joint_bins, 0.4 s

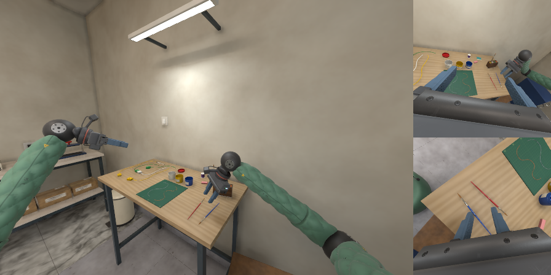R joints 50 47 -31 120 -100 96 -48, 712 -228 93, 24 41 -88, 93 15 32, 40. L joints 63 28 -20 95 -86 81 -15, 857 138 344, 25 -90 -36, -94 -31 13, 110. Torso joints 479. Camera 151 -30 494, 93 -31 -19, -32 -95 0

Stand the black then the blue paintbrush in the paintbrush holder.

165 134 75 123 139 143 108 94 128 128 128 128 128 128 128 255 128
